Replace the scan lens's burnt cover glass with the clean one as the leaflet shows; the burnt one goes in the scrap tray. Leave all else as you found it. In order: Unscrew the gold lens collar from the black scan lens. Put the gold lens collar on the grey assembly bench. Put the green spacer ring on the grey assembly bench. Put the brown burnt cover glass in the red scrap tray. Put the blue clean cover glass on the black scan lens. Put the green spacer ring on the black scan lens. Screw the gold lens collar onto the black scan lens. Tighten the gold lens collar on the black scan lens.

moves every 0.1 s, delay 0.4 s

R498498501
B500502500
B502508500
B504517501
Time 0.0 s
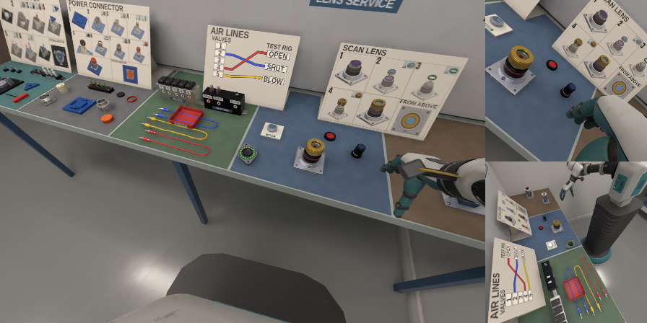C553 R585601306500600500523500597096t515488623i521606624m504606625r487607622l472604602e622575220 E513551

B506527502
B507535502
B509544502
B510551502
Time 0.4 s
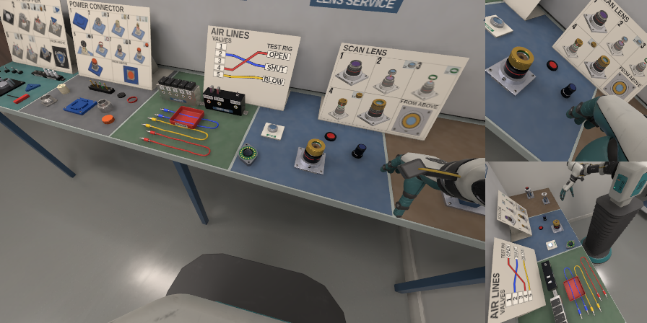C552 R584601307499600500523500597096t515488623i521606624m504606625r487607622l472604602e620576221 E513551

B511556503
R498499502 B512560503
B513565504
B514568504
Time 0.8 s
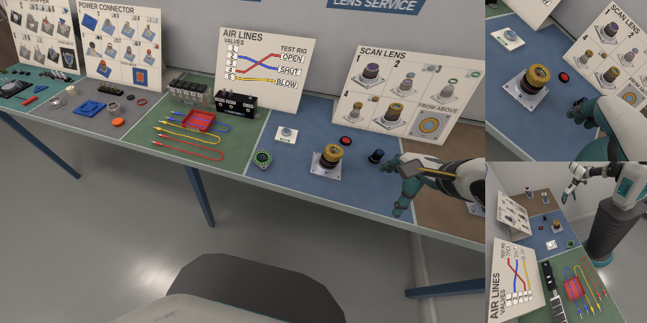C552 R584600307500600500523500597096t515488623i521606624m504606625r487607622l472604602e620577221 E513551

B514571504
B515573503
B515573503
B514571504
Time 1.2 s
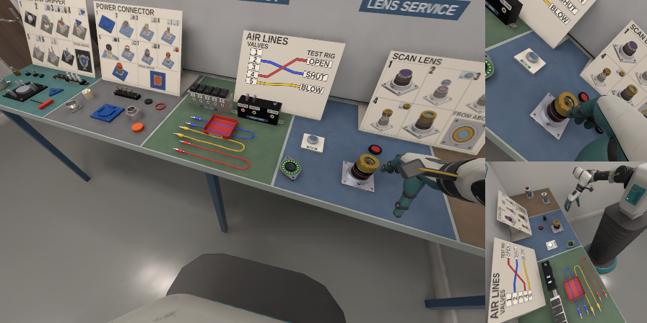C552 R585600306500600500523500597096t515488623i521606624m504606625r487607622l472604602e621576220 E513551

B513567504
B513564503
B512559503
B511554503
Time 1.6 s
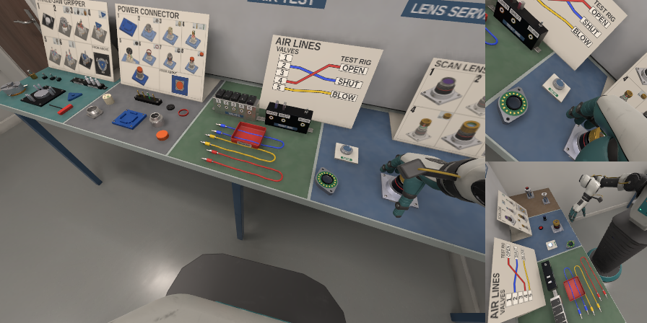C553 R585600306500600500523500597096t515488623i521606624m504606625r487607622l472604602e623576220 E513551

B509547502
B508540502
B506532502
B505523501
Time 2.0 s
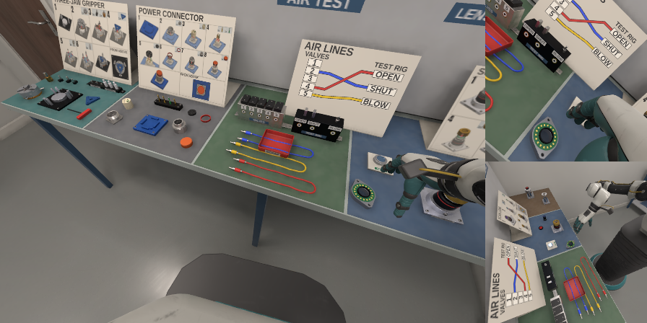C553 R585600306500600500523500597096t515488623i521606624m504606625r487607622l472604602e623575219 E513551

B503515501
hold
hold
hold
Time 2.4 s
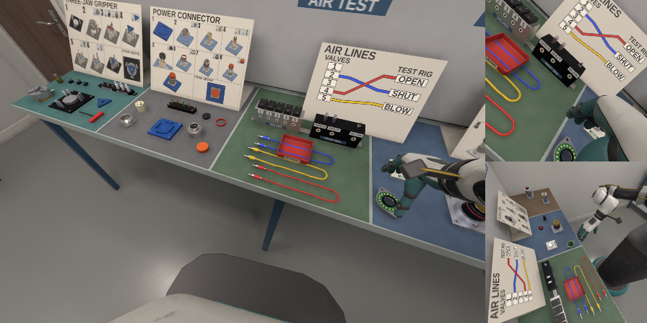C553 R586600306500600500523500597096t515488623i521606624m504606625r487607622l472604602e623574219 E513551

hold
hold
hold
hold
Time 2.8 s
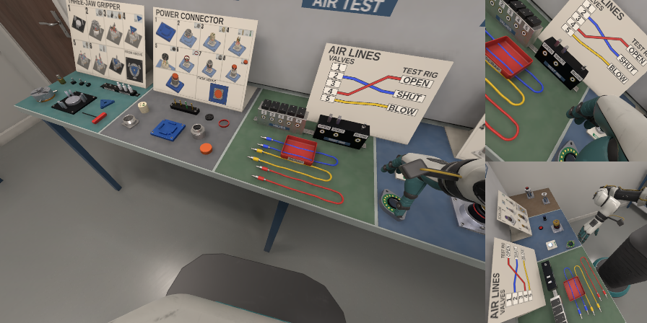C553 R585601306500600500523500597096t515488623i521606624m504606625r487607622l472604602e622575219 E513551

hold
hold
hold
R498498501
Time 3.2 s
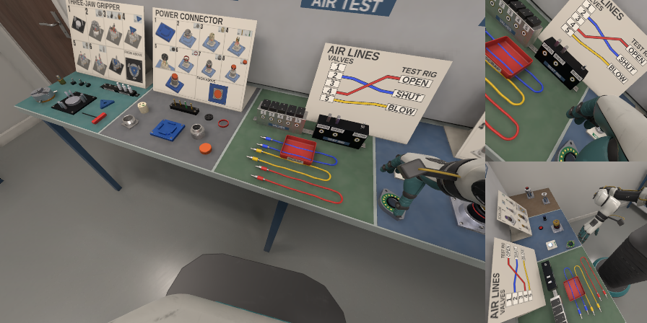C553 R585600306500600500523500597096t515488623i521606624m504606625r487607622l472604602e622576220 E513551

R496498502500501502500
R495498503501502504500
R494499504501504506500
R494498505501505508500
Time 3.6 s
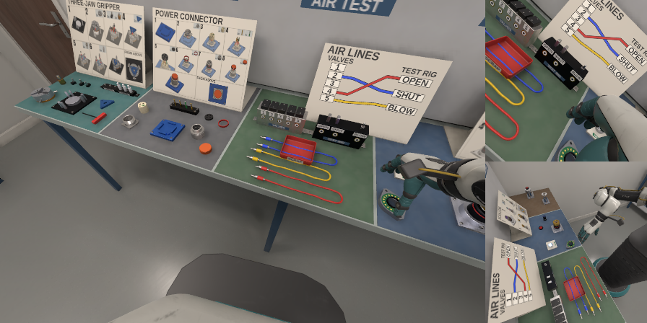C553 R585600306500600500523500597096t515488623i521606624m504606625r487607622l472604602e622576220 E513551

R492498506501507511500
R491497507501508513500
R490497508502509516500
R489496509502511518500
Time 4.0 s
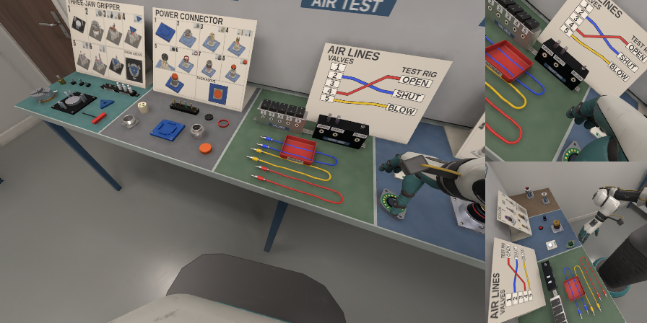C553 R583600307492600501527501596096t515488623i521606624m504606625r487607622l472604602e621577220 E513551

R489495510501512520500
R488493512501514522500
R489492514501515524500
R489491514500516526500
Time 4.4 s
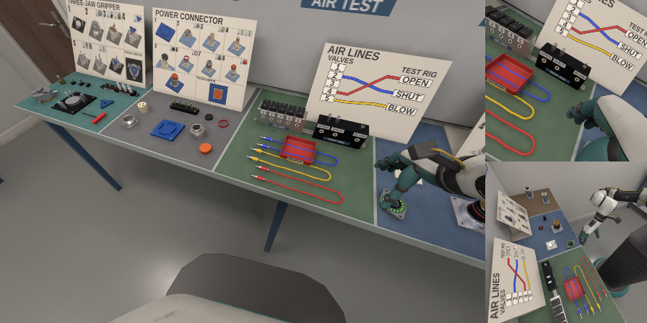C553 R579600310473596505537505593096t515488623i521606624m504606625r487607622l472604602e621577220 E513551

R490490515499517528500
R492488516499519530500
R494486518498520532500
R497485519497521535500
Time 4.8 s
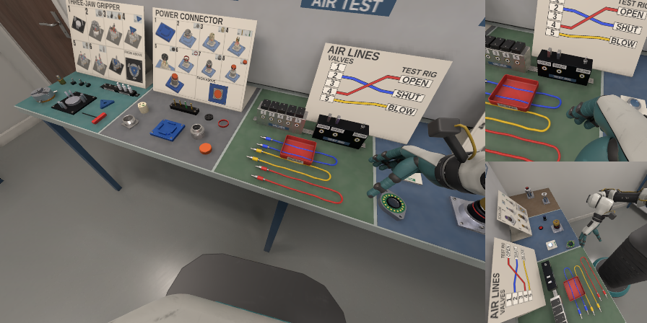C553 R575597315447584514551518584096t515488623i521606624m504606625r487607622l472604602e620580221 E513551

R500483520496522537500
R503483520495523538500
R507483521494524539500
R511483522493524541500
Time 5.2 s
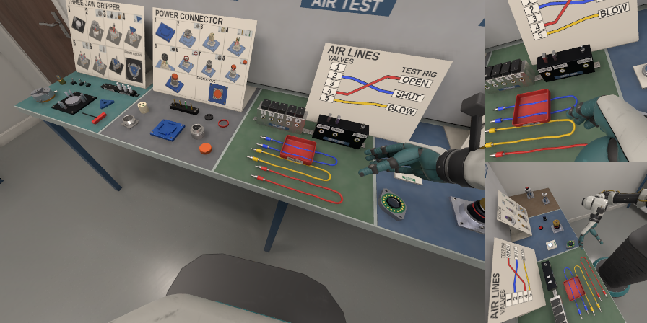C553 R572591322423556529558544569096t515488623i521606624m504606625r487607622l472604602e619584222 E513551

R516484522492525544500
R521485522491525546500
R526487521491525547500
R531488521491525549500
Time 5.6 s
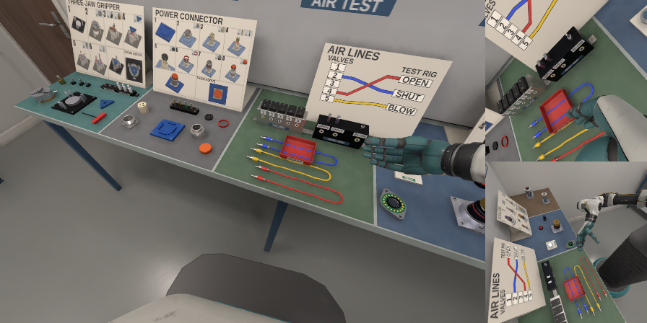C553 R574584331416517552545576548096t515488623i521606624m504606625r487607622l472604602e617587222 E513551

R536489521492526553500
R540488520495526556500
R540487517502525551500
R535484511509522538500
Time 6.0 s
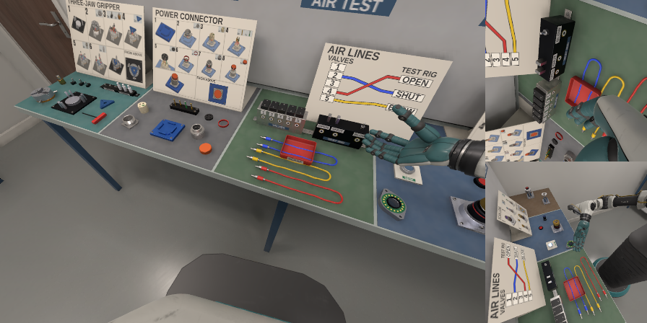C553 R585577340440479577503596529096t515488623i521606624m504606625r487607622l472604602e615591222 E513551

R530482505514521525500
R527481499516520516500
R527483495515521512500
R530485491514522512500
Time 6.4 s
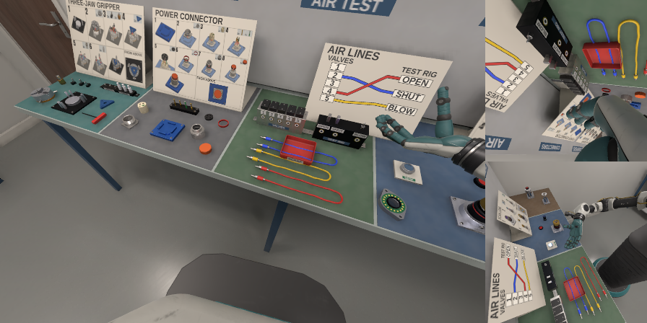C553 R602572347490454588453580537096t515488623i521606624m504606625r487607622l472604602e612596221 E513551

R535488489512524514500
R544490488511525519500
R553492487510525526500
R561496487512524534500
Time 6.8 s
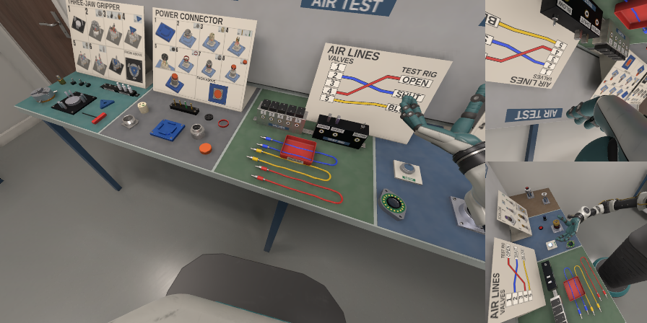C553 R615565345523439576452561563096t515488623i521606624m504606625r487607622l472604602e609600218 E513551

R566500486514523542500
R569506485517523548500
R566512484519522550500
R560519484521521551500
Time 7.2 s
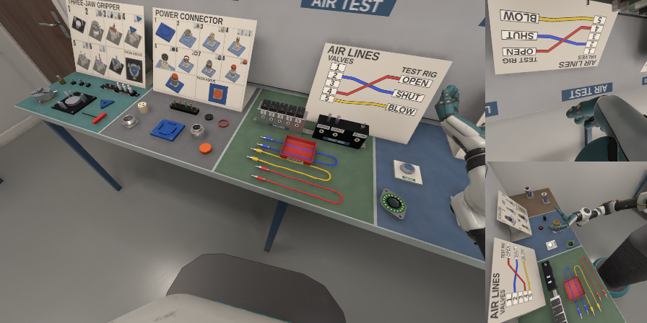C553 R633563340557442558460541582096t515488623i521606624m504606625r487607622l472604602e607602218 E513551

R550525486521520550500
R539529487520520549500
R528532490519519547500
R519533492518519544500
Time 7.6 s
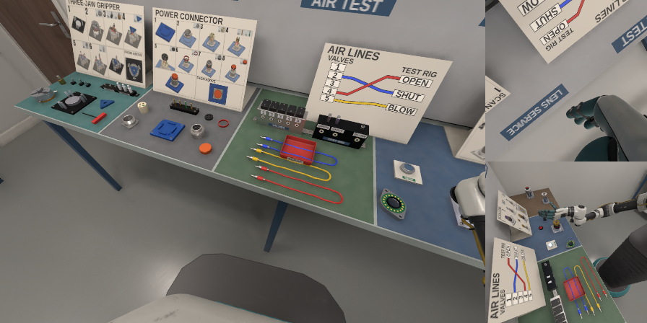C553 R664570331597488522477495597096t515488623i521606624m504606625r487607622l472604602e606604226 E513551

R511532495517518541500
R503529497515517539500
R497526499513516536500
R492524500510515533500
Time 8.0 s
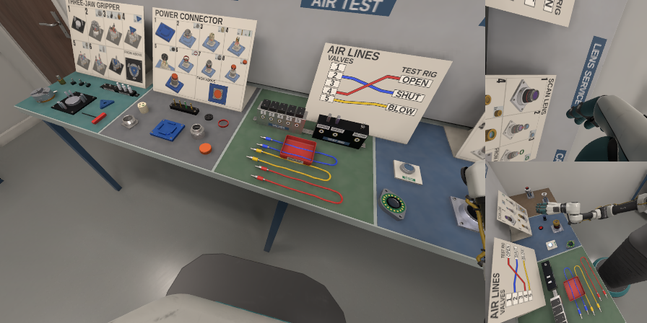C553 R676584327592539504510469595096t515488623i521606624m504606625r487607622l472604602e605604233 E513551

R488521501508513530500
R486518502507512528500
R485514502506511525500
R484512503505510523500
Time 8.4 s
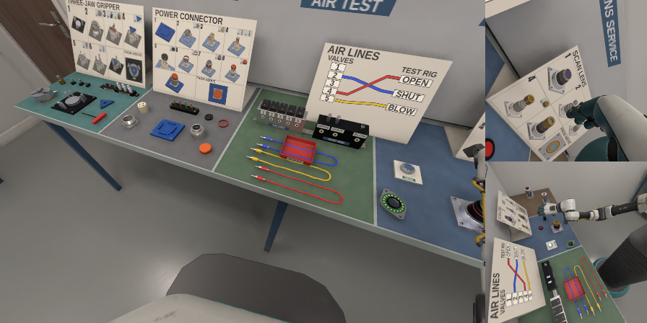C553 R675599325557582497551468580096t515488623i521606624m504606625r487607622l472604602e605602243 E513551

R484508503503508519500
R485506503503507517500
R487504502502506514500
R489503501501505512500
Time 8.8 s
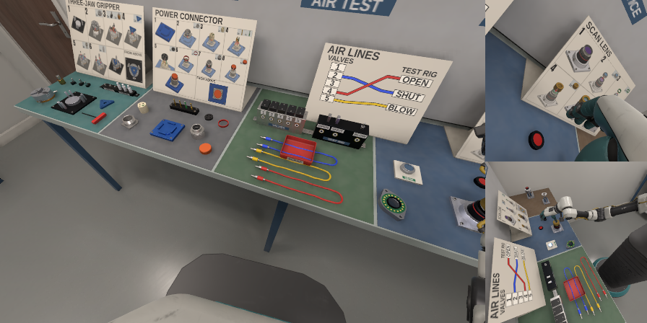C553 R669606326526597498571483569096t515488623i521606624m504606625r487607622l472604602e604600248 E513551

R491501501501503509500
R493500500501502506500
R495499500500501503500
R497498499500501501500
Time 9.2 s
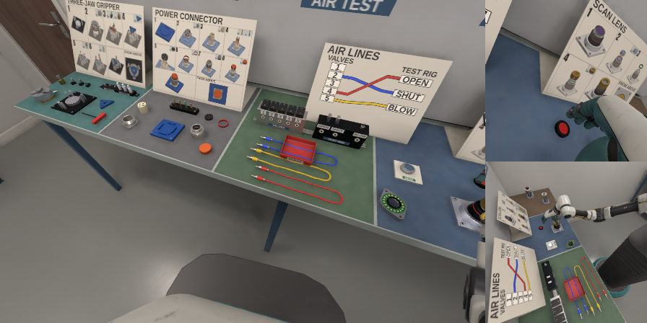C553 R663609327506600499578496562096t515488623i521606624m504606625r487607622l472604602e604599251 E513551

hold
hold
hold
hold
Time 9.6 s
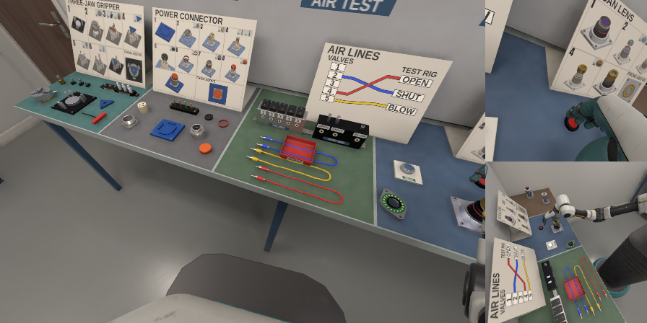C553 R661610328500600500580500560096t515488623i521606624m504606625r487607622l472604602e604598252 E513551

hold
R498496499
hold
R498496499
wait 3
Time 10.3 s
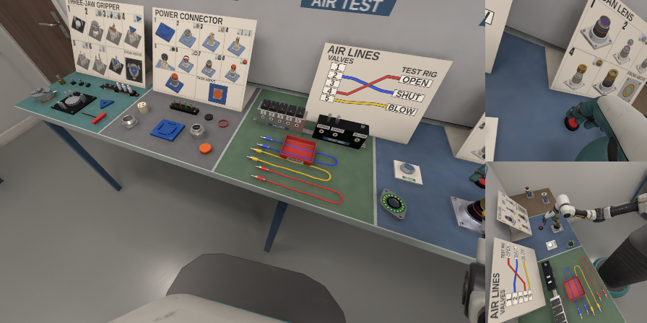C553 R661609328500600500580500560096t515488623i521606624m504606625r487607622l472604602e604598252 E513551

E487499
E460496
E425492
E393489
E373487
E368486
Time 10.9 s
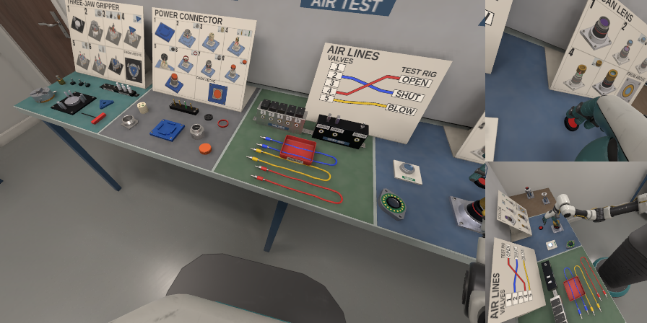C553 R660609329500600500579500561096t515488623i521606624m504606625r487607622l472604602e604598253 E513551

E380487
E407490
E444494
hold
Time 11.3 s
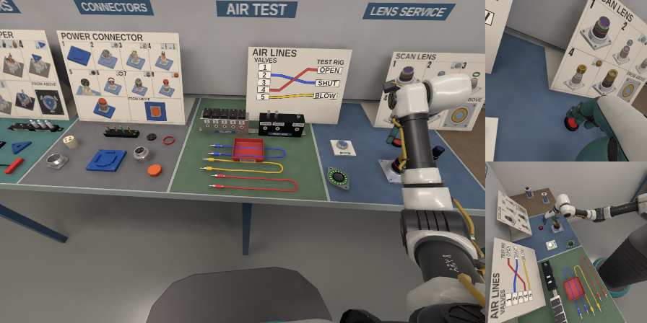C550 R602610389500600500545500589096t515488623i521606624m504606625r487607622l472604602e584599296 E487548

hold
hold
hold
hold
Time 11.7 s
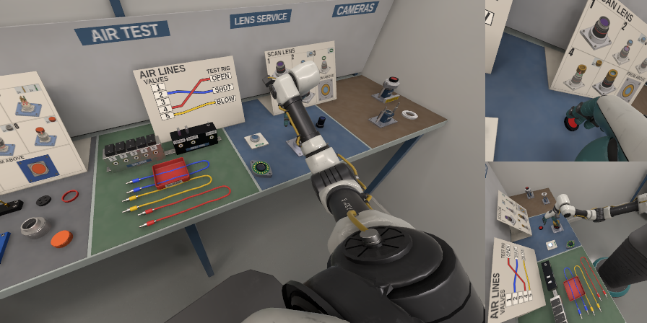C548 R535611415500600500509500600096t515488623i521606624m504606625r487607622l472604602e553600322 E465546

R500498498
hold
Rr500498500
Ri501500500m501500500r500475500l501490505
Ri502500500m502500500r501445484l504460505
Rr502440459l507438484
Ri502500500r502460446l506447457
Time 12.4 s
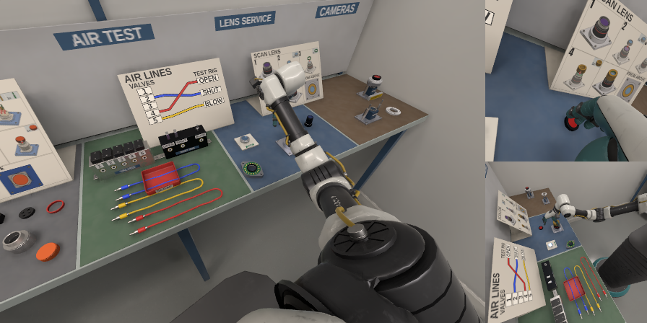C547 R532611415500600500507500600096t515488623i521606624m504606625r487606622l472604602e551600323 E464546

Rl503474456
Rl500497472
Rl500500493
R501498498500501500500t500506501i500491501m500493500l501501496
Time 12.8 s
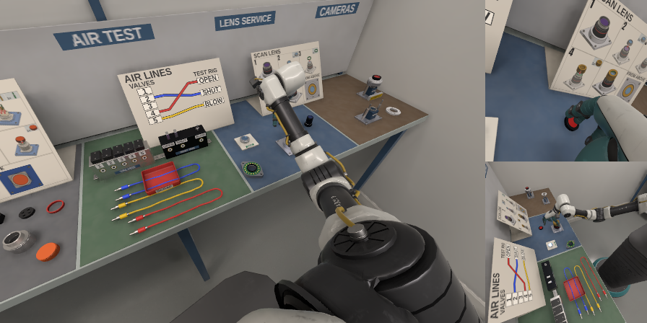C547 R532611415500600500507500600096t515488623i523606624m506606625r489541584l478542589e551600323 E464546

R506499498500506500500t500512501i500485501m500488500r500501499
R513501497500512500500t500513501m500488500
R520503496500517500500t500506500i500496500m500490500l500500499
R524504495500519500500t500505500i500498500m500495500
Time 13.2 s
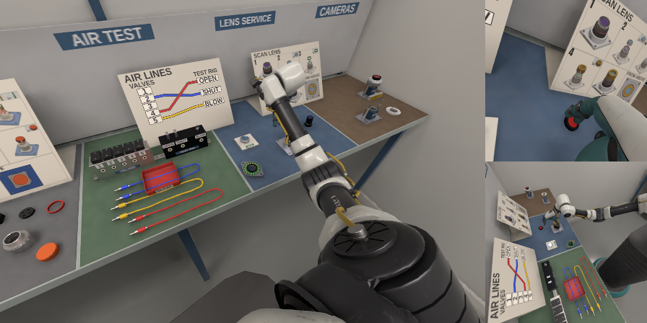C547 R532611415500600500507500600096t515489623i524603625m506605625r490540567l478538562e551600323 E464546

R527505495500520500500t500505500i500497500m500498500
R529505495500521500500t500515501i499492500m500496500r500500498l500500498
R530505495500521500500t500507500i500498500r501500500l501500499
R530506495500521499500t500498500i500502500m500499500r500500501l501500500
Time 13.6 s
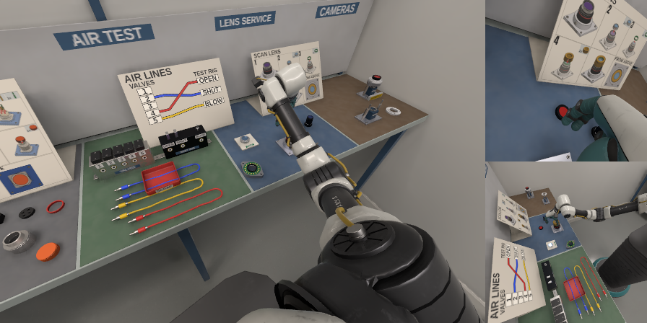C547 R538613415500600500526500597076t515501624i524592626m506591625r490540566l479539560e554601322 E464546

R526511495500521499500r500500501
R520514496500520500500
R511518497500519500500
R504517498500517500500
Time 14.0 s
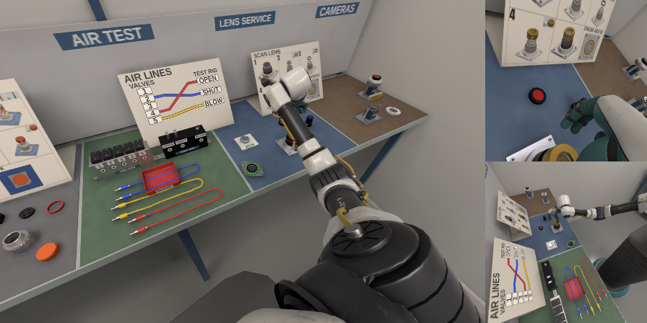C547 R550616413500600500552500586063t515510625i524588626m506588625r490540565l479539559e557600321 E464546

R499514498500512500500
R499510498500507499500
R500507498
R500505499
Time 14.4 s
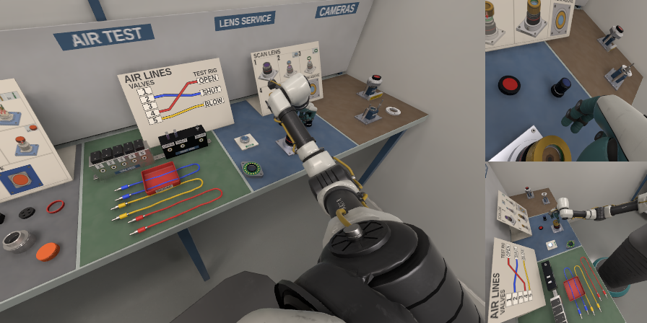C547 R555622413500600500571500570070t515504625i524590625m506589625r490540566l479539560e554602320 E464546

R500504499
R499504498
R500502498
hold
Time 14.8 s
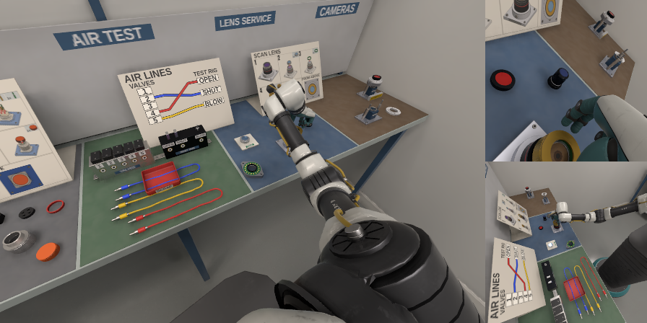C547 R555626412500600500576500565070t515504625i524590625m506589625r490540566l479539560e552603320 E464546

R500498499
hold
Rt500501500i500499500m501499500
Rt500505500i500495500m501495500
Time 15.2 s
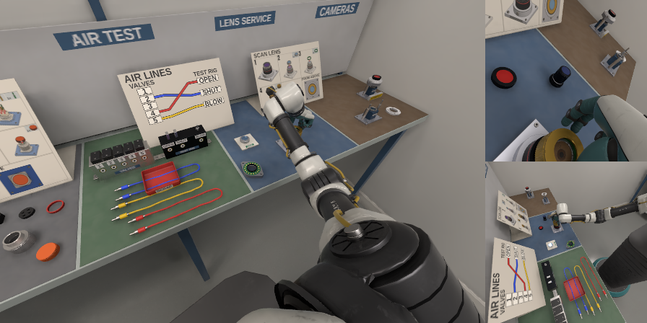C547 R555628413500600500575500566070t515504625i524590625m506589625r490540566l479539560e552604320 E464546

Rm500495500
Ri500495500m500495500
Rt500504500i500495500m500495500
Rt500504500i500495500m500495500
Rt500504500i500495500m500495500
Rt500499500i500495500m500499500
Ri500495500
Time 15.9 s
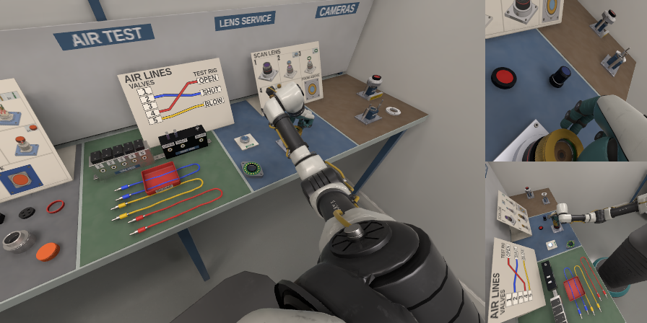C547 R555628413500600500575500566060t515509625i524584625m506584625r490540566l479539560e552604320 E464546

Rt500507499i500497499m500496499
Rt501519498i499492499m500491498r500500497l500500498
Rt502529495i499487498m499486497
Rt502529495i499486498m499486497r500500497l501500497
R500498498500495500500t502530494i499484497m499484496r500500497
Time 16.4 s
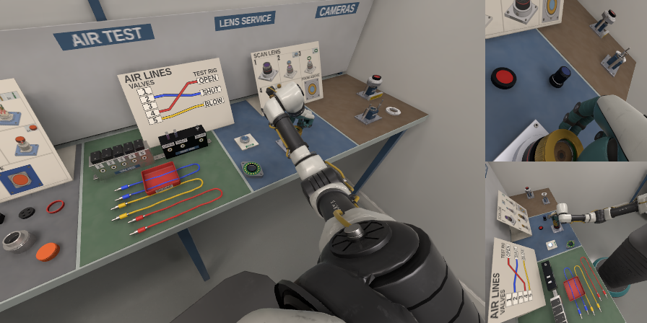C547 R555628413500600500575500566055t515510624i524579625m506581625r490540566l479539560e552604320 E464546

R500498498500486500500m500484496l501501497
R500498498500474500500r500500497
R500498498500462501500r500500497l500500498
R499498499500454501500t495530494l500500498
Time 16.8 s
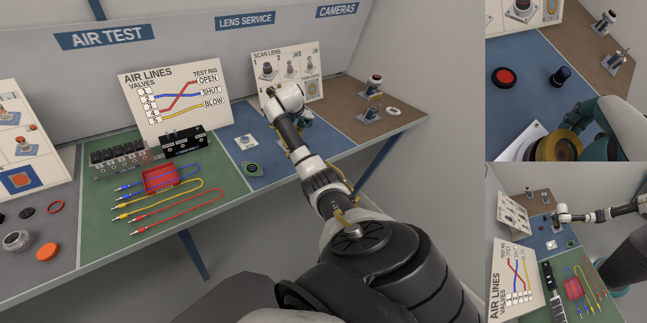C547 R555628412500600500574500567051t515513624i524578625m506580625r490540562l479539557e552604320 E464546

R499498499501452500500r500501497l500500498
R499497498501463500500
R499497498501480500500t496530494i498485498l500501498
hold
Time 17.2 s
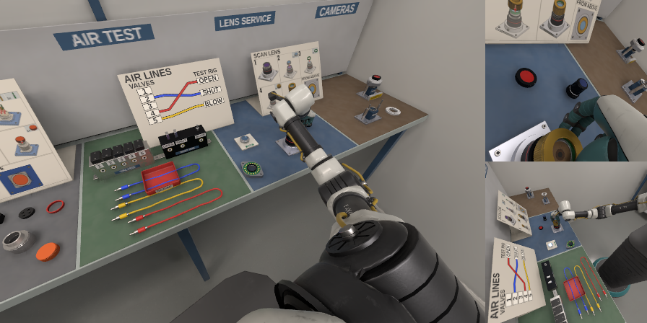C547 R555628413500600499540501592050t521512625i524578625m506578625r490540559l479540554e568601315 E464546

Rr500501499
hold
R501498499t500521497i499490499m500489498l500501500
R502498502t500506500i500497500m500497500l500501500
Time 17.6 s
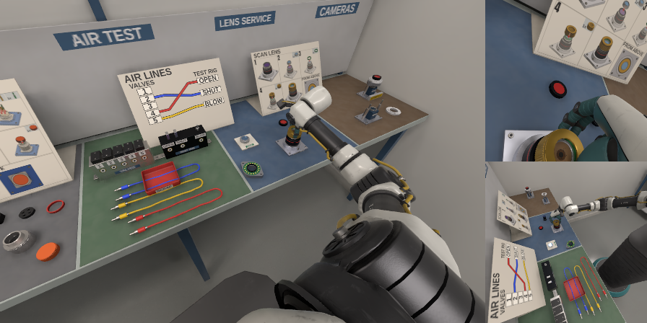C547 R555628412501600500507500600051t515512625i524578625m506579625r490541557l478541552e579594312 E464546

R504498505500500500500t500499500i500501500m500501500r500499501l500499500
R513498512t500497500i500504500m500504500l500499500
R521498518t499498500i500508500m500507500l500499501
R520498524i500507500r500500503l500500502
R511498527t499508500r500499503l501499505
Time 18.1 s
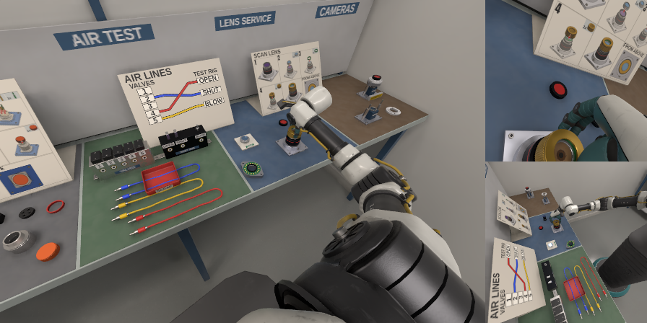C547 R555628413500600500507500600053t515510625i524577626m506579626r490542556l478542551e578594313 E464546

R497498527t503512501l501499504
R484498523t506512501r500500505
R473498515t509511501l500500502
R468498504t512506501
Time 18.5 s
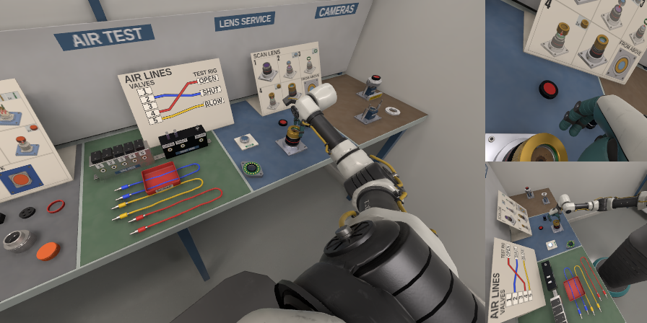C547 R562627420500600500507500600071t511499624i524584626m506585626r491541559l478541553e571594318 E464546

R469499491t514499501r499500502l500500502
R476500480t512491501r499500502l500500502
R489501472t507486500
R502501471t501485500r500500501
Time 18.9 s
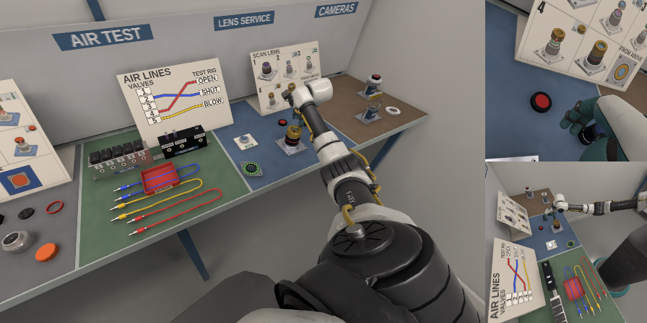C547 R557627427500600500506500600052t507518623i524585626m506586626r491540564l479540557e558594324 E464546

R514500474t496485500
R522500481t495488500
R527499493t490493500
R526498505t488500500
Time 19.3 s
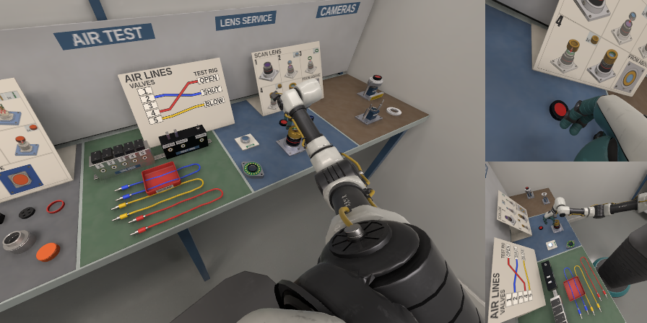C547 R551627421500600500507500600054t525516624i524585626m506586626r490540566l478540559e565599318 E464546

R521498517t487504500
R512498525t489509500
R497499528t496511500
R485498525t501511500
